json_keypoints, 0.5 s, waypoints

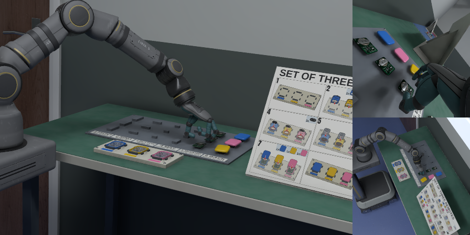R 481 -371 20, -1 0 -100, 3 -100 0, 22, tips 14 15 91, 14 64 91, 5 37 62. Base. Camera -993 -1041 503, 86 44 -25, 47 -88 6
{"arm": {"points": [481.5, -370.7, 140.5, 480.2, -349.6, 20.5, 481.3, -392.0, 20.5], "thumb": [13.5, 15.1, 90.7], "index": [13.5, 63.6, 91.1], "middle": [5.4, 36.6, 62.3]}, "base": [0.0, 0.0, 0.000]}

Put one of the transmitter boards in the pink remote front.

{"arm": {"points": [478.8, -370.9, 125.1, 479.0, -349.5, 5.1, 480.1, -392.2, 5.1], "thumb": [13.3, 14.9, 89.9], "index": [12.9, 64.0, 91.3], "middle": [5.4, 36.6, 62.4]}}
